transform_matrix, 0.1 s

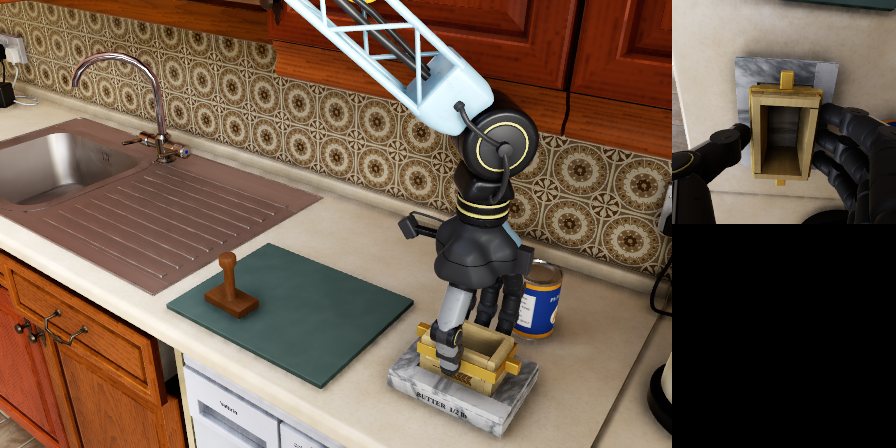R 839 -129 906, 0 0 -100, 89 45 0, 69, tips 0 -48 176, 30 45 178, 0 45 178, -30 45 178. Camera 379 -628 1428, 42 78 -48, 88 -47 0
matrix: -0.454 0.891 0.000 0.839 0.891 0.454 -0.004 -0.129 -0.003 -0.002 -1.000 0.906; gripper: 0.069; thumb: 0.000 -0.048 0.176; index: 0.030 0.045 0.178; middle: 0.000 0.045 0.178; ring: -0.030 0.045 0.178

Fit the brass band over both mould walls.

matrix: -0.453 0.891 -0.002 0.838 0.891 0.453 -0.005 -0.129 -0.003 -0.004 -1.000 0.907; gripper: 0.075; thumb: 0.000 -0.051 0.176; index: 0.030 0.048 0.178; middle: 0.000 0.048 0.178; ring: -0.030 0.048 0.178
